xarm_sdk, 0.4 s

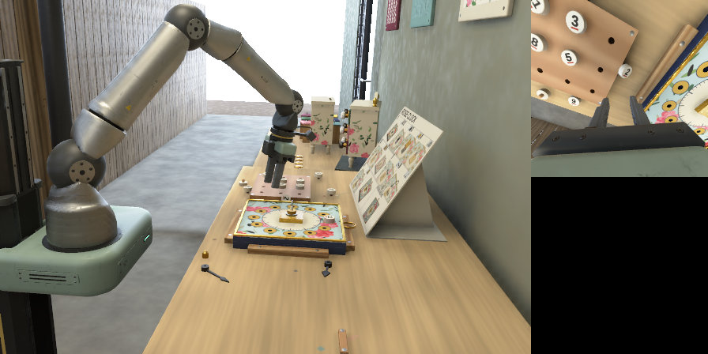R 426 358 68, -18 -4 -98, 50 -86 -6, 36. Base. Camera 519 -937 453, -8 96 -28, 100 9 3
arm.set_servo_cartesian([426.3, 357.8, 67.6, -176.6, 9.9, 30.9])
arm.set_gripper_position(282)
base.move(0.0, 0.0, 0.0)

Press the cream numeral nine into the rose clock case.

arm.set_servo_cartesian([363.2, 436.4, 53.2, -179.1, 15.1, 1.3])
base.move(0.0, -0.2, 0.0)
